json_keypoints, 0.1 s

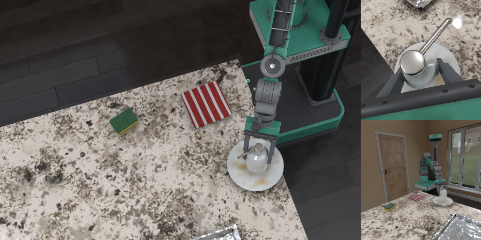R 379 564 95, 26 47 -85, 87 -49 0, 72. Camera 637 1109 1685, -2 -43 -90, -96 26 -10
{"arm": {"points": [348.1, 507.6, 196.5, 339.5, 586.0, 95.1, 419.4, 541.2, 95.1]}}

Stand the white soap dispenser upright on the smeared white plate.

{"arm": {"points": [347.3, 507.2, 192.4, 330.0, 590.5, 91.0, 427.3, 535.9, 90.9]}}
